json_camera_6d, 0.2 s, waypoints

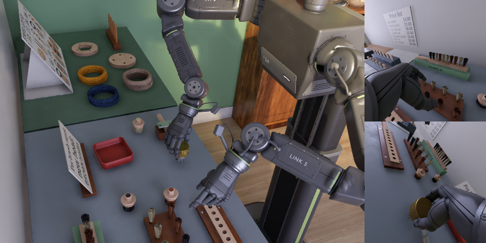R -5 86 1189, -6 78 62, -52 50 -69, 44, tips 14 11 104, 17 68 105, 3 67 105, -11 60 102, -23 62 92. L 35 181 886, -57 54 62, 30 -56 77, 33, tips 13 -8 105, 13 -71 106, 5 -37 62, -9 -33 55, -18 -33 50. Base. Camera 1707, 6 -79 -60
{"right": {"position": [-0.005, 0.086, 1.189], "rotation": [0.851, 0.364, -0.379, -0.522, 0.504, -0.688], "gripper": 0.044, "thumb": [0.014, 0.011, 0.104], "index": [0.017, 0.068, 0.105], "middle": [0.003, 0.067, 0.105], "ring": [-0.011, 0.060, 0.102], "little": [-0.023, 0.062, 0.092]}, "left": {"position": [0.035, 0.181, 0.886], "rotation": [-0.766, -0.622, -0.159, 0.298, -0.564, 0.771], "gripper": 0.033, "thumb": [0.013, -0.008, 0.105], "index": [0.013, -0.071, 0.106], "middle": [0.005, -0.037, 0.062], "ring": [-0.009, -0.033, 0.055], "little": [-0.018, -0.033, 0.050]}, "base": [0.000, 0.000, 0.000]}

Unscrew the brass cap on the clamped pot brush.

{"right": {"position": [-0.005, 0.084, 1.187], "rotation": [0.986, 0.142, -0.088, -0.156, 0.591, -0.791], "gripper": 0.028, "thumb": [0.018, 0.058, 0.084], "index": [0.017, 0.041, 0.099], "middle": [0.003, 0.050, 0.100], "ring": [-0.011, 0.057, 0.101], "little": [-0.023, 0.062, 0.092]}, "left": {"position": [0.035, 0.181, 0.885], "rotation": [-0.766, -0.622, -0.160, 0.297, -0.564, 0.771], "gripper": 0.033, "thumb": [0.013, -0.008, 0.105], "index": [0.013, -0.071, 0.106], "middle": [0.006, -0.037, 0.063], "ring": [-0.009, -0.033, 0.055], "little": [-0.017, -0.033, 0.050]}, "base": [0.000, 0.000, 0.000]}
